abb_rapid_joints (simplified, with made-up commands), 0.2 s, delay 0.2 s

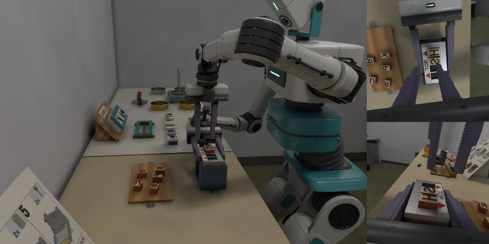R joints 14 13 -31 100 -88 66 -70, 364 107 88, -10 98 -16, 99 10 1, 70. L joints 114 31 -106 113 -73 79 -4, 385 95 162, 1 0 -100, -99 -14 -1, 37. Torso joints 320. Base. Camera 456 997 505, 0 -95 -31, -100 0 0
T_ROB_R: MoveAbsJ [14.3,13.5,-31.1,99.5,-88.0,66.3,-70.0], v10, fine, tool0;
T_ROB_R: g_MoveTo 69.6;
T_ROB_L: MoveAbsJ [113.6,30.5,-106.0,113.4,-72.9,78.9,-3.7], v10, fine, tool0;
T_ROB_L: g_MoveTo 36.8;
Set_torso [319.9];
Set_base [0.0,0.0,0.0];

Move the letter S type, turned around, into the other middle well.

T_ROB_R: MoveAbsJ [14.1,13.4,-31.5,97.7,-88.8,66.6,-71.1], v80, fine, tool0;
T_ROB_R: g_MoveTo 50.0;
T_ROB_L: MoveAbsJ [111.5,29.2,-106.8,116.2,-75.2,76.8,-1.9], v60, fine, tool0;
Set_torso [318.9];
Set_base [-0.2,0.0,0.0];
